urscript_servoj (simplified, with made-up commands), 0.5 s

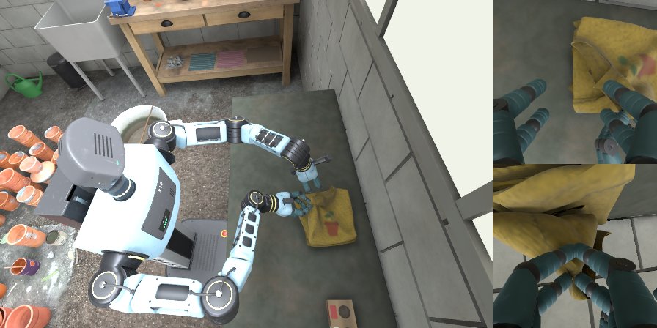R joints 87 8 -105 92 23 -68 14, 586 86 943, 85 19 -50, -15 98 12, 0, tips 18 -4 131, 19 5 133, -19 7 130, -19 -10 131. L joints 68 25 -49 84 46 -105 141, 606 168 997, 34 7 -94, 20 -98 0, 59, tips 18 37 131, 19 -38 131, -19 -38 131, -19 38 132. Torso joints 671. Base. Camera 486 -233 1805, -14 49 -86, 99 8 -11
right: servoj([1.5220, 0.1313, -1.8392, 1.6077, 0.3992, -1.1833, 0.2398])
right: rq_move(255)
right: set_thumb([0.018, -0.004, 0.131])
right: set_index([0.019, 0.005, 0.133])
right: set_middle([-0.019, 0.007, 0.130])
right: set_ring([-0.019, -0.010, 0.131])
left: servoj([1.1853, 0.4309, -0.8533, 1.4683, 0.8055, -1.8297, 2.4625])
left: rq_move(121)
left: set_thumb([0.018, 0.037, 0.131])
left: set_index([0.019, -0.038, 0.131])
left: set_middle([-0.019, -0.038, 0.131])
left: set_ring([-0.019, 0.038, 0.132])
set_torso([0.671])
set_base([0.000, 0.000, 0.0000])

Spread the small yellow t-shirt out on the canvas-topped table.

right: servoj([1.5245, 0.2923, -1.6818, 1.7181, 0.5337, -1.2053, 0.3429])
right: set_thumb([0.018, 0.025, 0.110])
right: set_index([0.019, -0.038, 0.094])
right: set_middle([-0.019, -0.030, 0.099])
right: set_ring([-0.019, 0.030, 0.100])
left: servoj([1.1700, 0.4303, -0.8607, 1.4922, 0.7899, -1.8207, 2.4815])
left: rq_move(128)
left: set_thumb([0.018, 0.036, 0.131])
left: set_index([0.019, -0.036, 0.131])
left: set_middle([-0.019, -0.036, 0.131])
left: set_ring([-0.019, 0.035, 0.131])
set_base([0.000, 0.000, -0.0003])
